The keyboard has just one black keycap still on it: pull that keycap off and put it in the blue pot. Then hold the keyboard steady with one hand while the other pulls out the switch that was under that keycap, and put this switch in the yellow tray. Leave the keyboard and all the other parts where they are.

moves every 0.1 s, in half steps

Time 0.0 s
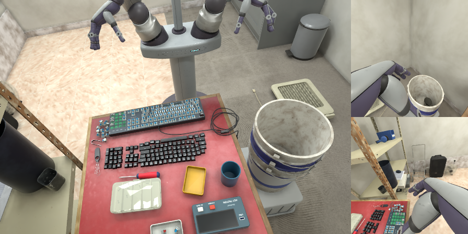C552 R423614436511574434402518504106t516488636i528615637m506616638r482616634 L564619442496584445401502510105t517512636i528385637m505384638r482384634

hold
Lm500501500
Lm500519500r501510502
Lm500542495r504541499
Lm500564476r506569479
Li500501500m500558461r505568459
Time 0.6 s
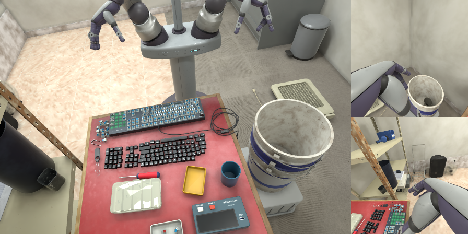C552 R423614436511574434402518504106t516488636i528615637m506616638r482616634 L564619442496584445401502510083t517512636i528385637m506441625r487441625

Lm500535467r503540464
Lr501515479
Lr500505490
Lr500503491
Rt508504502i500504499m500501500 Lm500501499
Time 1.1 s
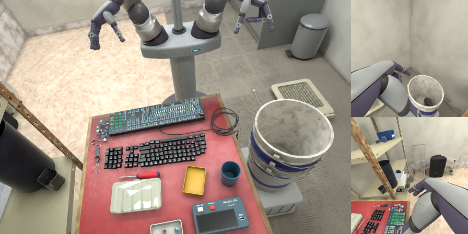C552 R423614436511574434402518504106t517488636i528615637m506616638r482616634 L564619442496584445401502510071t517512636i528386637m505463599r489469590

Rt541529501i502517492m500512499r500505499
Rt563562485i503527485m500527494r498516494
Rt554589463i504537472m500542482r497530486
Rt511595449i503526478m500539477r497529483
Rt484567460i502513487m500523484r497527479
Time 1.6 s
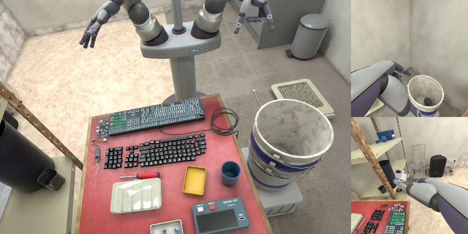C552 R423614436511574434402518504050t584593593i533655610m505663619r479648619 L564619442496584445401502510071t517512636i528386637m506464598r489469588

Rt477533481i500504496m500509491r499511490
Rt489508497i500498502m500500499
Rt495493507i497473522m500476517r501488510
Rt492477513i493437533m500422525r505447525
Rt480462512i491413525m500389499r509399506
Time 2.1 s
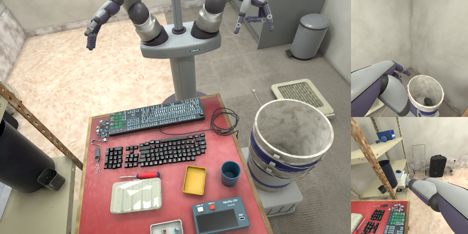C552 R423614436511574434402518504001t560597595i528613638m506614641r482622632 L564619442496584445401502510071t517512636i528386637m505464598r489469588

Rt468453501i493427507m500401466r509395470
Rt470461493r505433460
Ri499486497
Rt491491496i500497499m500495491r500494490
Rt495497497r500497491 Li500501500
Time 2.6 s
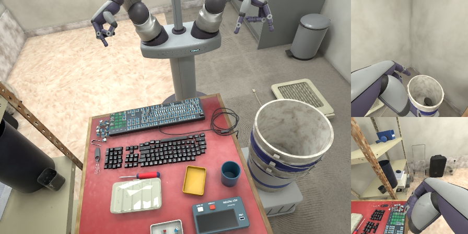C552 R423614436511574434402518504000t526551590i523556638m505537600r489532595 L564619442496584445401502510071t517512636i528386637m505464598r489469588

R502502499499498503500t497497498i500495499m500499498 L497502499498504496500t500494501i499509501
R507506495499492509500i500495499 L494506496498508490500t500489501i499515501
R511512491500486515500 L488510492496516484500t500488501i499514501
R517516489499482520500i500499500 L484516487493522477500t500488500i499512498
R521518487500478522500 L483518485492526475500t500490498i499511489
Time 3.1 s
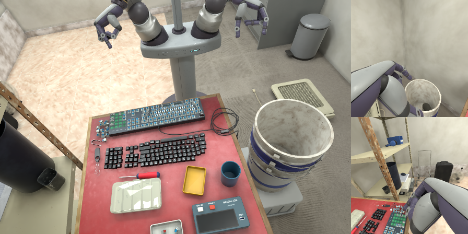C552 R426616434510575435400506492000t524549588i522552637m505536598r489531589 L561622440500582442404517523046t517497637i526405637m505464598r489469588

R521520487501478523500 L481518484494528474500t500490492i499511481
R521520487499478524500 L479518485492528475500t500489484i499511479
R520520485499476524500 L478518483493530477500t500487482i499511486
R521520487498476522500 L478520483493532477500t500488486i499511494
R519520488498476522500 L479520485492532480500t500490491i499510498
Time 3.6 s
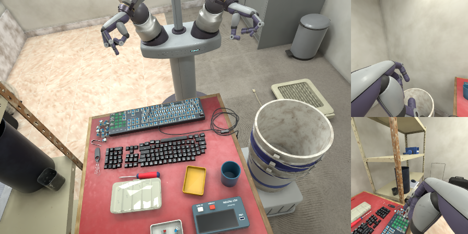C552 R431622430507577436406484471000t524549588i522552637m506536598r489531589 L556627436501577437420539546017t517477617i525424615m506464598r489469588

R520520485498476522500 L476522484492532481500t500490495i500506499
R522520485500476522500 L475522482495534483500t500497499i500503498
R520522485500476522500 L474522478494536485500t501490497i499511494m500501496r500501496
R521520487500476522500 L475524480495536489500t500498499i500501500m500500501r500501500
R523522486500476522500 L472526479496536491500t501494497i500505498m500501499r500501498
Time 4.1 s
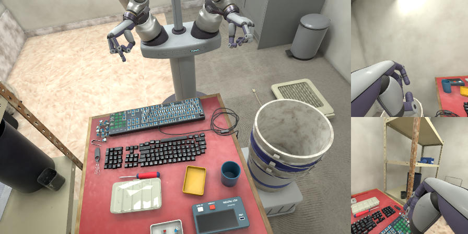C552 R436627426505578437420466451000t524549588i522552637m505536598r489531589 L548633430490575435445551567002t518467612i525433612m506464597r489470587

R522522485499476520500 L469526478497538493500t499502500i500495503m500499502r500500502
R522524485499474520500 L469528476498538494500
R524522484499474520500 L469528476498538496500
R523524482499474520500 L466530475499538498500
R524524484499474518500 L464530476502538499500t500501501
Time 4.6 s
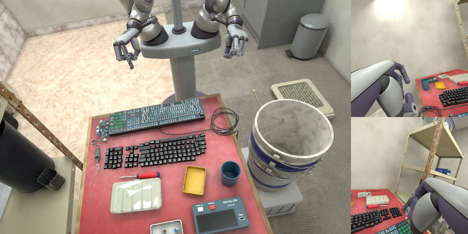C552 R443634422505579438442452434000t524549588i522552637m505536598r489531589 L539642424471575441474553581006t517469612i525429614m506463598r489470588

R524524484499472518500 L463530474502540499500
R525526481500472517500 L463532474503540501500
R527526481500472517500 L463532474503538501500
R528528480500472515500 L463530474504538498500
R527528481500472515500 L465530473504538498500
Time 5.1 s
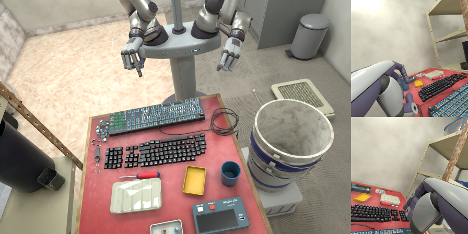C552 R450641417509580440469445423000t524549588i522552637m505536598r489531589 L528650418453578458505549587006t517469613i525429614m505463598r489470588

R527528481500472515500 L465530473503538497500
R530528477499472513500 L465530473502538495500
R530530477499470513500 L465530473501540493500
R530530477499470513500 L468530474501538491500
R530530479499470513500 L468530474499536487500
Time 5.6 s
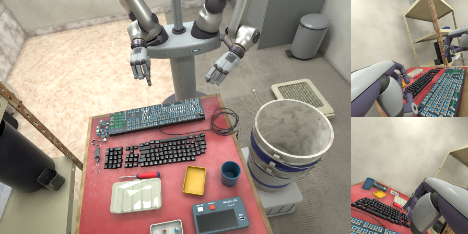C552 R458649411514581443499442418000t524549588i522552637m505536598r489531589 L519659412447582479538545580006t517469613i525429614m505463598r489470588

R531532476498470512500 L470532473497536486500
R533534476498468512500 L471534475495534483500
R531534476498470512500 L476532477494532481500
R530536477498470512500 L476530477494532479500
R529538475498470512500 L478532479493530477500
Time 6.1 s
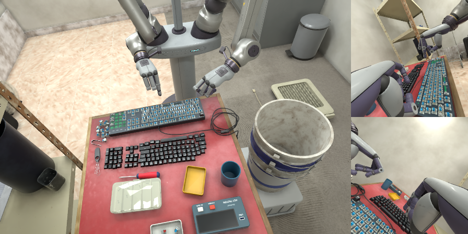C552 R467658404520582446529443423000t524549588i522552637m505536598r489531589 L512669406459590490569538562006t517469613i525429614m505463598r489470588

R528540473497470510500 L478534479492528475500
R529542475496468510500 L482534477491526473500
R527542476496470510500 L485532478491524473500
R525544477496470510500 L485532480489524472500
R523546478496470510500 L488534481488524470500
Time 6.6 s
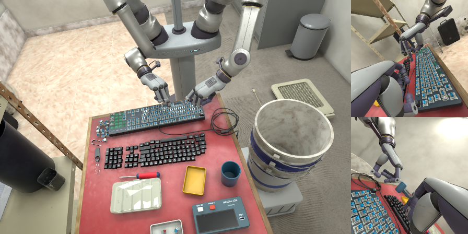C552 R475670398526583450555445437000t524549588i522552637m505536598r489531589 L508678400481598489589522540006t517469613i525429614m506463598r489470588

R520544479496472510500 L492532481489520472500
R516540481496476510500 L495530483490516476500
R511532485494480507500 L495522489492514481500
R507522491495488504500 L497514493495510487500
R503510497499494503500 L498508496
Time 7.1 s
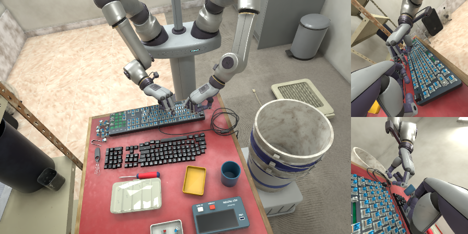C552 R479679394528583452569447450000t524549588i522552637m506536598r489531589 L508684397497599484596507527006t517469613i525429614m505463598r489470588

hold
R500500500
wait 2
R502502499 L502502499
R506506500
R513512499 L504506500
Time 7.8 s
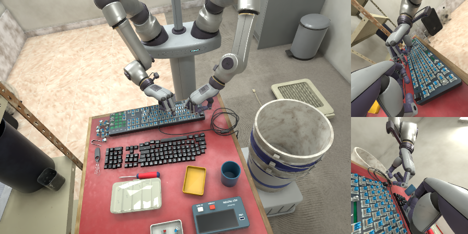C552 R480679394529583452569448450000t524549588i522552637m505536598r489531589 L508685396497599484596508527006t517469613i525429614m506463598r489470588

R515518500 L507512501
R514524498 L509516501500502500500
R511526500 L509514501
R506524500499502498500 L509512501
R503520501 L507510501
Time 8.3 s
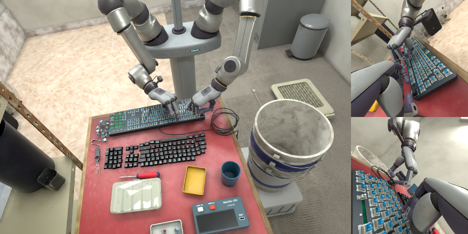C552 R483685394529583452569447450000t524549588i522552637m505536598r489531589 L510688397497599484596508526006t517469613i525429614m506463598r489470588

R500514500 L504508500
R500510500 L504506498
hold
L500500500501500502500
L500500500
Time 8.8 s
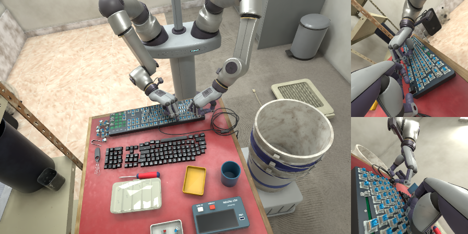C552 R483687394529583451568447450000t524549588i522551637m506536598r489531589 L511689397496599484596508526006t517469613i525429614m506463598r489470588

hold
hold
R501510502i500501501
R501514502
R499520503i500502501
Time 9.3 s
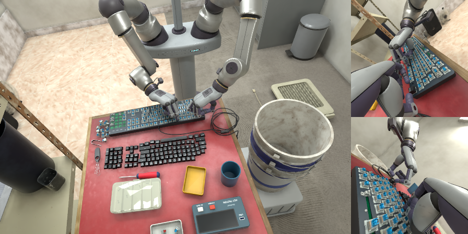C552 R483687394529582451568446450000t524549588i522552637m506536598r489531589 L511689397496599484596508526006t517469613i525429614m506463598r489470588

R499522503501500502500 L500500500
R502524504
R501524502
R501526502
Ri500499500
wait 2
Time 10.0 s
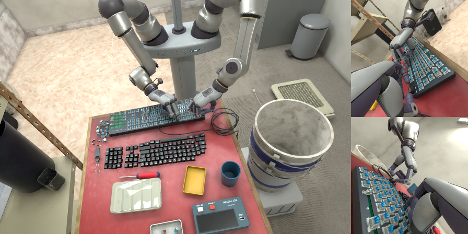C552 R482687394530581450568445451000t524549588i523553638m505536598r489531589 L511689397496599484596508526006t517469613i525429614m505463598r489470588

L499508498
Ri500498499 L497514499502500499500t501497499i500503499m500501499r500500499
R503528501 L499520498t500498500i500501501m500501500r500499500
Ri500497499 L499520498t501496499i500503499m500501499r500500499
L499516498t500500501i500499500m500500501r500500501
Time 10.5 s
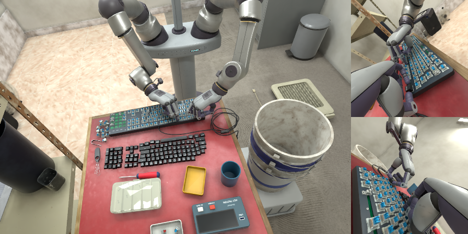C552 R482687394530581450568445451000t524549588i523553637m505536598r489531589 L511693397496599485596508526002t518466612i525431613m505464598r489469587

Ri500497499 L499510498t500501500i500499500
Li500499501
hold
Ri500497499 Lt500497500i500502501
Ri500496499 Lt500495500i500505500
hold
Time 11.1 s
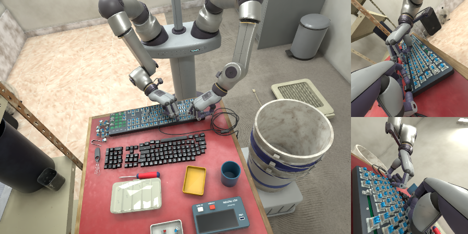C552 R482687394530581450568445451000t524549588i523553637m505536598r489531589 L511694396496599485596508526000t517465613i525433614m505464599r489470588

L500502500t500497500i500505500
Lt500501499i500501499m500500499
Lt501497498i500505497m500501496r500501496
Lt501492496i499508494m500502495r500502495
Ri500496498 Lt501491496i499509494m500502495r500502495
Lt501490496i499510494m500502495r500501495
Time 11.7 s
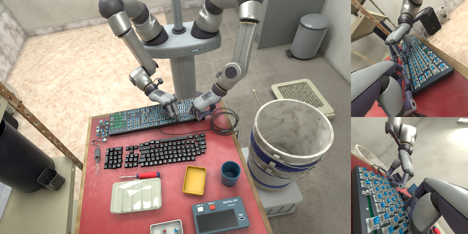C552 R482687394530581450568445451000t524549588i522553637m506536598r489531589 L511694397496599485596508526000t517463612i524436613m506466594r489471584

Li499510495m500502495r500501495
Ri500498499 Lm500502495r500501495
Ri500499500 Lm500501495r500501495
Li499510494m500501495r500501495
Ri500498499 Lm500501495r500501495
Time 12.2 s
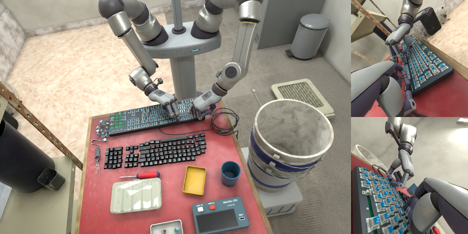C552 R482687394530581450568445451000t524549588i523553637m505536598r489531589 L511694397496599485596508526000t517462613i524436614m506468586r489473576

Ri499494498 L499500498m500501495r500500496
L499498498
Ri500495498 L500494500m500500497r500499497
Ri499494497 L500492500
L500488500t501489495i499511493m500499498
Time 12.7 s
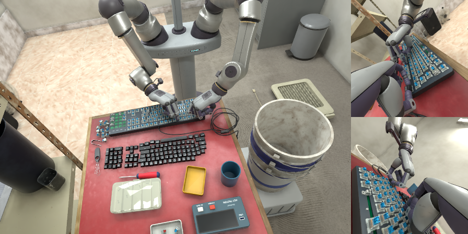C552 R482687394530581450568445451000t524549588i522552637m505536598r489531589 L511693397496599485596508526000t517462613i524437614m505469580r489472571

L502486499
Ri500496499 L502480499
Ri500498499 L502476499t502488492i499511493m500500499
Ri500496498 L500482500
Ri499492497 L500482500
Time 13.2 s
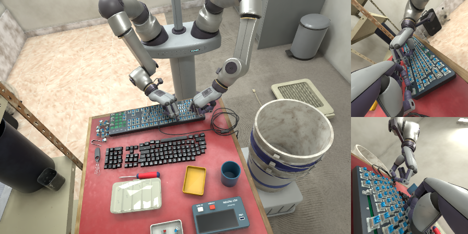C552 R482687394530581450568445451000t524549588i523553638m505536598r489531589 L511689397496599485596508526000t516461613i524438614m505468579r489472570

L500482500
Ri499494497 L500484500t502492496i499508495m500500501
Ri499492497 L500492500t502495497i500505497m500500502r500499501
L500498500m500499505r500499503
hold
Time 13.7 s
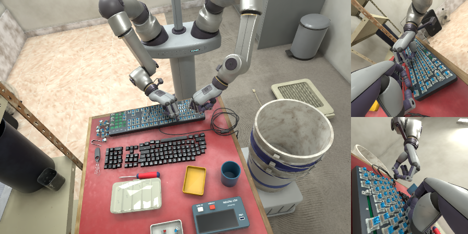C552 R483687394530581450568445451000t524549588i522552637m505536598r489531589 L511685397496599485596508526000t517460613i524438615m506468581r489472571

Lm500499504r500500503
L501498497t500494497i499507495
L503482490496500500500i499508494m500500499r500501500
L505464481490500497500m500501497r500500498
L511452459480498498500t501495497i500507495m500501496r500500497
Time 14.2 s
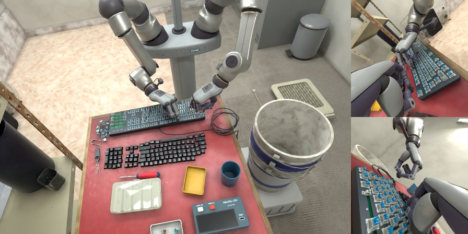C552 R483687394530581450568445451000t524549588i522552637m506536598r489531589 L511681395497598481596508526000t517460613i524438615m506468583r489472573

L518452439471498497500t501496498i499506496
L523458424468496496500m500500498
L524470417469494493500t501497498i500505496m500500498r500500499
L525482414468494491500
L525486412470494491500
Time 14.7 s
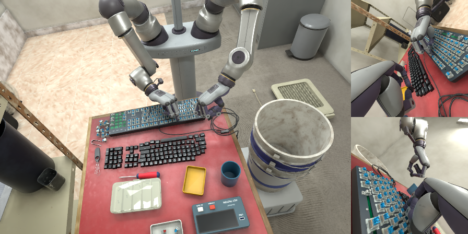C552 R483687394530581450568445451000t524549588i522552637m506536598r489531589 L518671374503589455596510527000t517460613i524438615m506468579r489472571

L524490410469492489500
L525490408469490487500
L526490410471490486500
L526490410471490486500
L525492408471490486500t500498499
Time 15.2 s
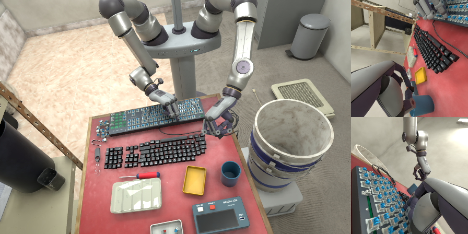C552 R483687394530581450568445451000t524549588i522552637m506536598r489531589 L526667350517573434594507533000t518460613i524438615m506468579r489472571

L525498408470488484500
L525510412471486486500
L518524422472486490500
L516532439475488493500
L511532459481490497500
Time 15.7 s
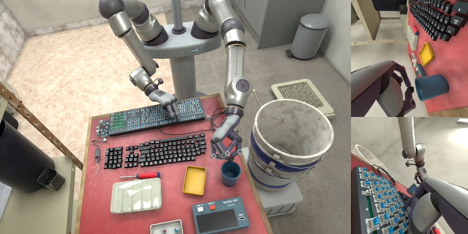C552 R483687394530581450568445451000t524549588i522552637m506536598r489531589 L532670329532553422591506541000t517461613i524438614m505468579r489472571

L507524475487492499500
L503516486491496499500
hold
hold
hold
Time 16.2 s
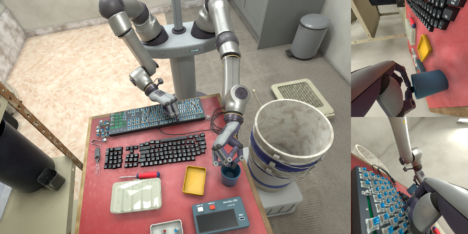C552 R483687394530581450568445451000t524549588i522552637m506536598r489531589 L533673326535547419589508544000t517461613i524438614m506468579r489472571

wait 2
Li500503498
Lt500499499i500501499
Lt500501500i500499500
Lt500502500i500499500
Lt500503500i500498500
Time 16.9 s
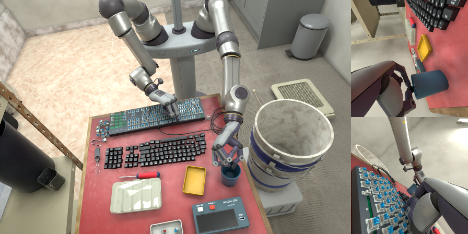C552 R483687394530581450568445451000t524549588i522552637m505536598r489531589 L533673326535547419589508544000t517462613i524437614m505468579r489472571

Lt500504500i500496500m500500503r500500503
Lt500504500i501494500m500498510r500499509
Lm500498513r500499512
Lm500497513r500498511
Lm500497509r500498508
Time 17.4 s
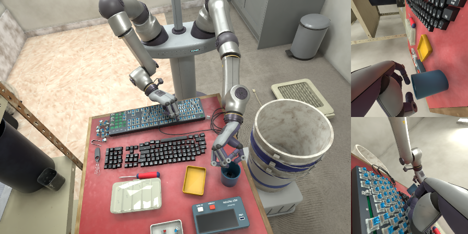C552 R483687394530581450568445451000t524549588i522552637m506536598r489531589 L533673326535547419589508544001t517467613i525431614m506466592r489471583

Lm500498506r500499505
hold
Lm500499502
Lr500500501
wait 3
L500494504504502500500
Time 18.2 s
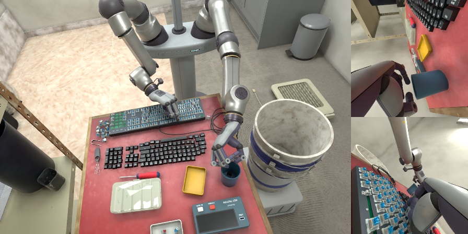C552 R483687394530581450568445451000t524549588i522552637m506536598r489531589 L533673326535547419589508544003t517467613i525431614m506463598r489470588

L496486512511504500500
L493474526514506503500
L492466540517508506500
L494464543519502514500
L494476539517498521500
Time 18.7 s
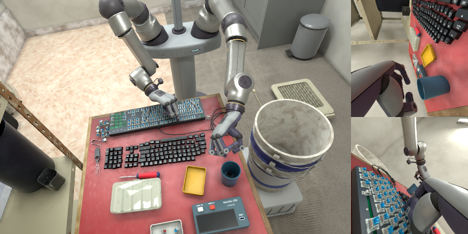C552 R483687394530581450568445451000t524549588i522552637m506536598r489531589 L532666333529559425591508541003t517467613i525431614m506463598r489470588

L496486528514496518500
L499492518509498511500
L497498510505500507500
hold
hold
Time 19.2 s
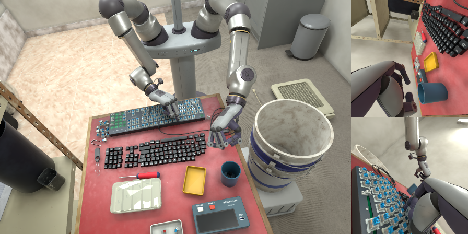C552 R483687394530581450568445451000t524549588i522552637m505536598r489531589 L531664338524567429589514543003t517467613i525431614m506463598r489470588

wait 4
L501502497
hold
hold
hold
Lt500500501i500499503
Lt502507511i501490515
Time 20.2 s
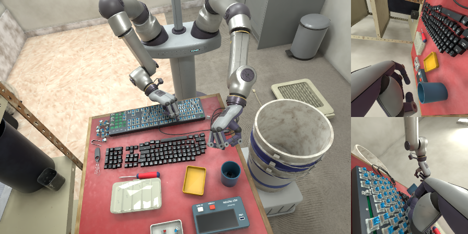C552 R483687394530581450568445451000t524549588i522552637m506536598r489531589 L531665338524567429589514543003t517467614i525431615m505463598r489470588

Lt503521521i502473524
Lt499536520i503465519
Lt497535511i502470508
Lt499523502
Lt499511499i501491499
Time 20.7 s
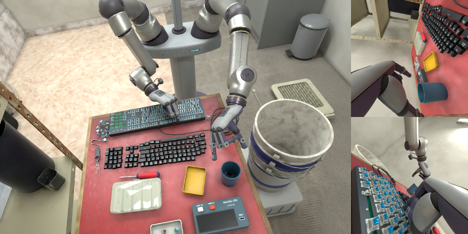C552 R483687394530581450568445451000t524549588i522552637m505536598r489531589 L531665338524567429589514543064t517508637i528391639m506463598r489470588

hold
Li500497499
L500500500t500498500i500502500
L499496509504498505500t500493501i499508501
L499490520509496511500t500488501i499513501
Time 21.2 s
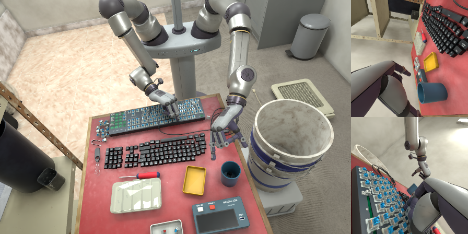C552 R483687394530581450568445451000t524549588i522552637m505536598r489531589 L531664338523568430588515544065t517509636i528390638m505463598r489470588

L498488531514494518500t500486501i499512500
L495492541517492526500t499488500i499510499
L492496544520490528500t499489500i499509500
L492502544522490528500t500489500i499511500
L495506545522490528500t500489500i499512500
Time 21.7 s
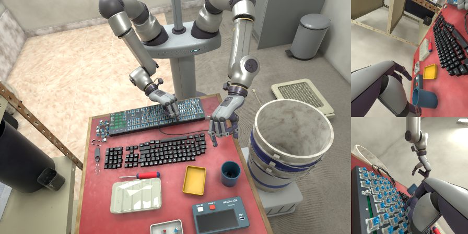C552 R483687394530581450568445451000t524549588i522552637m505536598r489531589 L529663349512582443580526554037t516490637i526408639m506463598r489470588

L495506545522490528500t500490500i499511500
L495506545522488528500t500491500i499512500
L495508545522488528500t500491500i499507500
L494510543521488526500t500491500i499506500
L494510543523488525500t500499499i499505499
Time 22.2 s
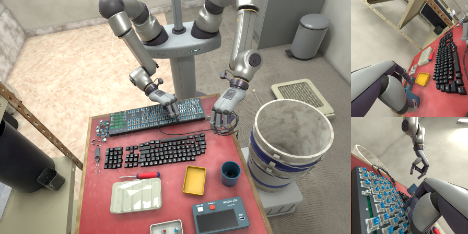C552 R483687394530581450568445451000t524549588i522552637m505536598r489531589 L527665362494592461565533568015t516475637i525423638m506463598r489470588

L493508546523488525500t500500499i500502500
L495508545523488525500t500499500i500502500
L494510543523486525500t501494499i500505499m500501498r500500498
L494512543523486525500t500500501i500501500m500500501r500499500
L494512543523486525500t500499500i500499500m500500501
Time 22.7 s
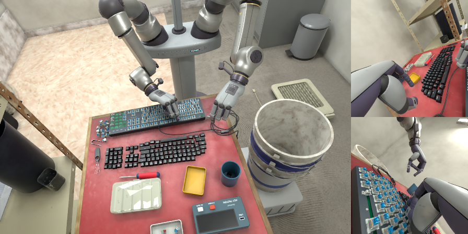C552 R483687394530581450568445451000t524549588i522552637m506536598r489531589 L524667375476595478548531582008t517472636i524429638m506464598r489470587

L495514541524486523500r500500501
L496518538524486523500
L495522541524484523500i500499500
L494524539524484523500
L495526535526486522500
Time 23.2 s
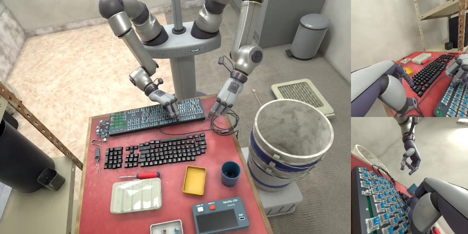C552 R483687394530581450568445451000t524549588i522552637m505536598r489531589 L522672387457590494529520593010t517472637i524426638m505464599r489469588

L498530531525486520500
L497534529525484520500
L497536525523486519500
L498538522519488516500
L497536519515492509500
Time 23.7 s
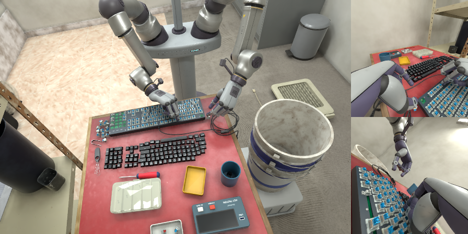C552 R483687394530581450568445451000t524549588i522552637m505536598r489531589 L520680395441581506514503599010t517472637i525426638m505464599r489469588

L498528512510498503500
L498516505
hold
L500502500500500500500
hold
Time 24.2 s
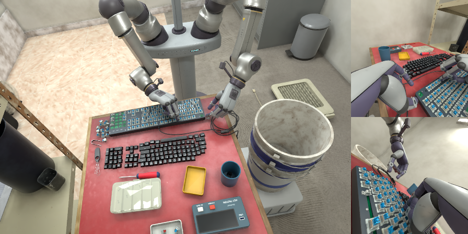C552 R483687394530581450568445451000t524549588i522552637m506536598r489531589 L520684397440580509513499599010t517472637i525426638m506464599r489469588

hold
L500506500
L500512500497500499500
L499520503496500500500
L499524503494500500500
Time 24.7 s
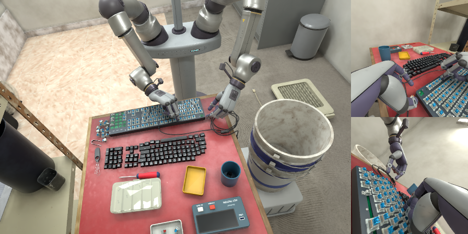C552 R483687394530581450568445451000t524549588i522552637m506536598r489531589 L520687397440580507513501599010t517472637i525426638m505464599r489469588

L501528502494498500500
L501528502
L500524500498500501500
L502520499
L501514497
